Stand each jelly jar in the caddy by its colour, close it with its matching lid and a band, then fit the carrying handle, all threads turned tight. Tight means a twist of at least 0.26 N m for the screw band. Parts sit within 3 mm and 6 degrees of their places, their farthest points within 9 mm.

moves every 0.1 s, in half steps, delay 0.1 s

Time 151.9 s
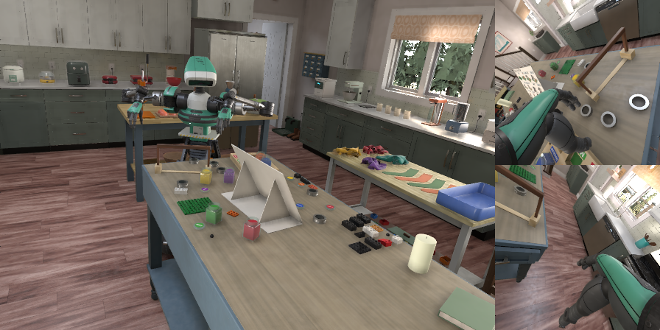C520 R333647793500600500481500402096t515488623i523606624m506606625r490540566l479539560e291621887 L466640768500600500519500598064t515493624i524414626m507414626r490460566l478461559e538616839

B548435514
B548435514
B548436514
B548436513
B547436513
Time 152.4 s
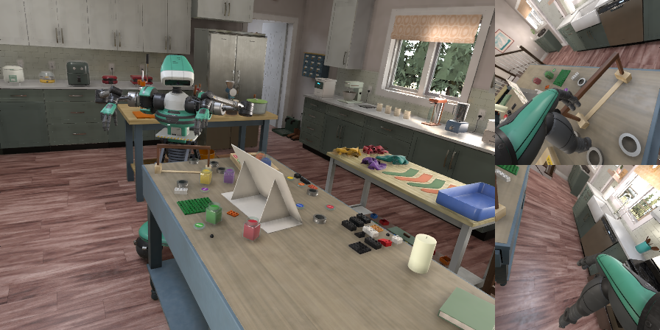C520 R301647771500600500486500401096t515488623i523606624m506606625r490540566l479539560e254621861 L434640752500600500514500599064t515493624i524414626m507414626r490460566l478461559e503616827

B547437513
B546439514
B545440513
B544441513
B543442512
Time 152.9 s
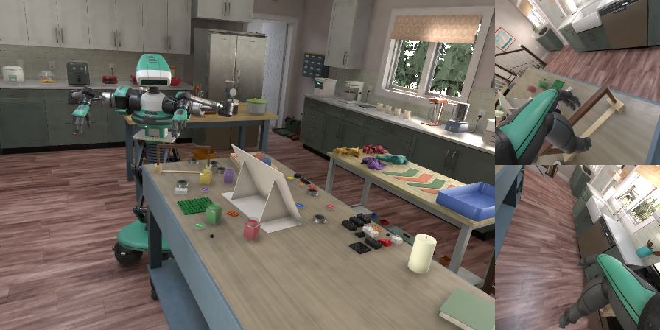C520 R271647747500600500491500400096t515488623i523606624m506606625r490540566l479539560e220621836 L405640735500600500509500600064t515493624i524414626m507414626r490460566l478461559e470616813

B542443512
B541445512
B540447512
B538449511
B536451510
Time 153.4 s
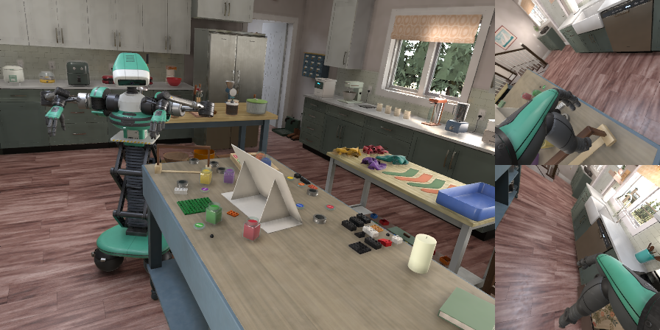C520 R245647725500600500495500400096t515488623i523606624m506606625r490540566l479539560e190621811 L379639718500600500505500600064t515493624i524414626m507414626r490460566l478461559e441616799

B534454510
B533456510
B531458509
B529460508
B527463508
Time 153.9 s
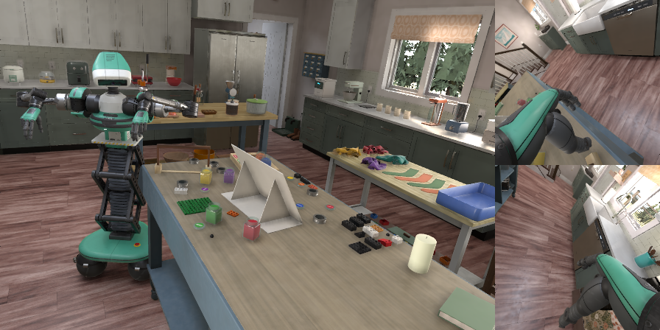C520 R224647706500600500499500400096t515488623i523606624m506606625r490540566l479539560e167621790 L359640704500600500502500600064t515493624i524414626m507414626r490460566l478461559e418616787

B525466507
B523469507
B521471506
B519474506
B517477505
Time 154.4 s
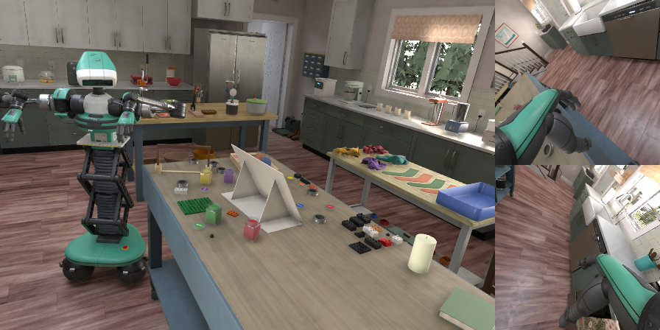C520 R209647690500600500501500400096t515488623i523606624m506606625r490540566l479539560e148621772 L344640692500600500499500600064t515493624i524414626m507414626r490460566l478461559e399616776

B515481504
B512483503
B509487503
B507490502
B505493502
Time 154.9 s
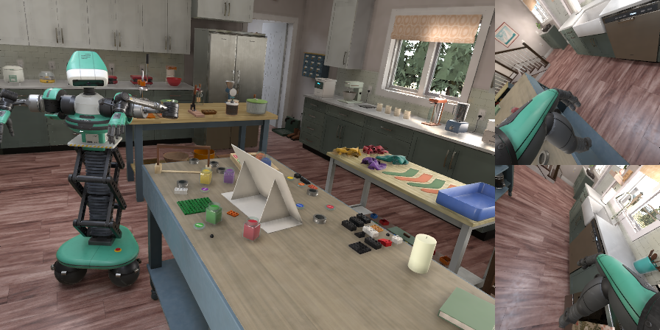C520 R202647683500600500503500400096t515488623i523606624m506606625r490540566l479539560e141621765 L337640687500600500498500600064t515493624i524414626m507414626r490460566l478461559e392616772

B503496501
hold
hold
hold
hold
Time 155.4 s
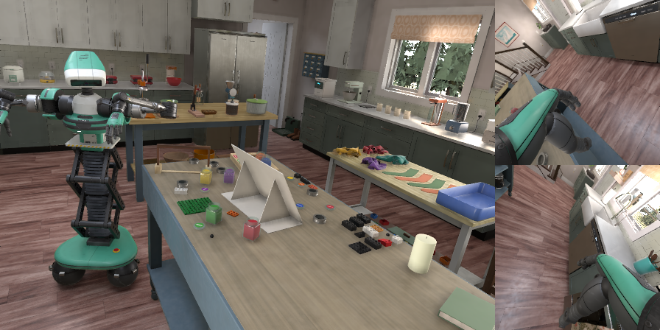C520 R200647682500600500503500400096t515488623i523606624m506606625r490540566l479539560e139621763 L335640686500600500497500600064t515493624i524414626m507414626r490460566l478461559e391616771

hold
hold
hold
B503500502
B506500505
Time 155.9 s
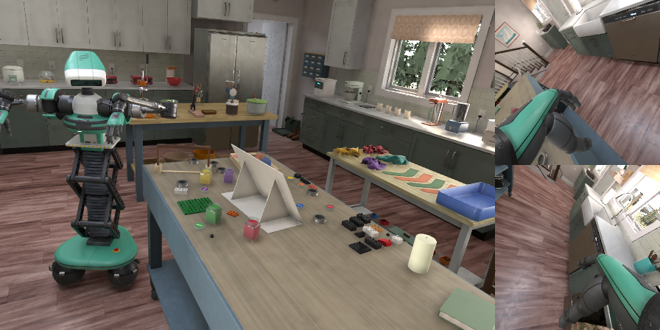C520 R201647682500600500503500400096t515488623i523606624m506606625r490540566l479539560e140621763 L335640686500600500497500600064t515493624i524414626m507414626r490460566l478461559e391616771

B510500507
B514500509
B517499511
B520499514
B523499516
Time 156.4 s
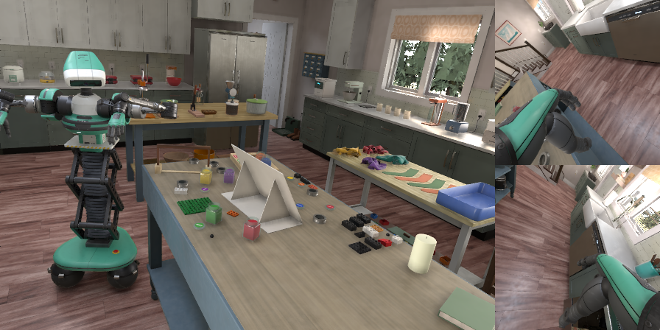C520 R204647675500600500506500400096t515488623i523606624m506606625r490540566l479539560e140621755 L338639682500600500495500600064t515493624i524414626m507414626r490460566l478461559e391616769

B527500518
B529500520
B532500522
B534500524
B537499525
